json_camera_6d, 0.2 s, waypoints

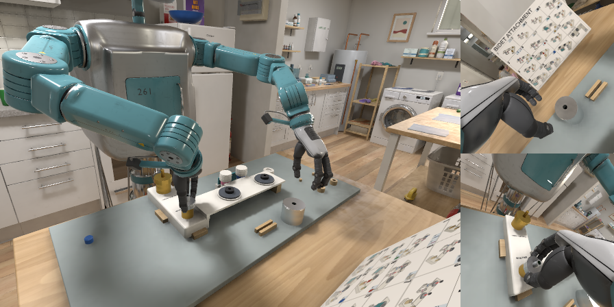R -104 113 606, -5 91 41, 9 -40 91, 33, tips 15 22 124, 24 69 126, 7 70 125. L 203 67 667, -4 93 37, -50 -34 79, 52, tips 15 -13 125, 24 -80 126, 6 -80 125. Base. Camera 436, 5 -92 -39
{"right": {"position": [-0.104, 0.113, 0.606], "rotation": [-0.995, -0.084, 0.059, 0.088, -0.400, 0.912], "gripper": 0.033, "thumb": [0.015, 0.022, 0.124], "index": [0.024, 0.069, 0.126], "middle": [0.007, 0.070, 0.125]}, "left": {"position": [0.203, 0.067, 0.667], "rotation": [-0.862, 0.158, -0.481, -0.505, -0.337, 0.794], "gripper": 0.052, "thumb": [0.015, -0.013, 0.125], "index": [0.024, -0.080, 0.126], "middle": [0.006, -0.080, 0.125]}, "base": [0.000, 0.000, 0.000]}

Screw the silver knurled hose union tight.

{"right": {"position": [-0.103, 0.114, 0.606], "rotation": [-0.866, -0.229, 0.445, 0.500, -0.331, 0.800], "gripper": 0.018, "thumb": [0.016, 0.032, 0.123], "index": [0.023, 0.064, 0.125], "middle": [0.007, 0.065, 0.124]}, "left": {"position": [0.203, 0.067, 0.667], "rotation": [-0.862, 0.158, -0.481, -0.505, -0.338, 0.794], "gripper": 0.052, "thumb": [0.016, -0.013, 0.125], "index": [0.024, -0.081, 0.126], "middle": [0.006, -0.080, 0.125]}, "base": [0.000, 0.000, 0.000]}
